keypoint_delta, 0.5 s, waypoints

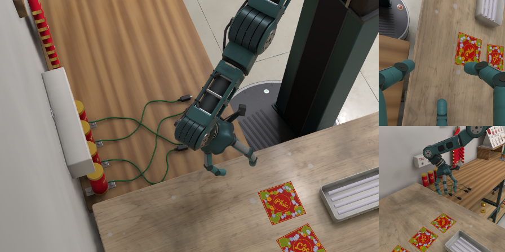R 126 1328 616, 50 85 -16, 0 -18 -98, 85, tips 0 -56 153, 41 24 153, -41 24 153. Base. Camera 1479, 0 88 47, 100 0 0

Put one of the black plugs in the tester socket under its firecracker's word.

R398489567484489509551492615t500520500i480488500m520488500 B500500500
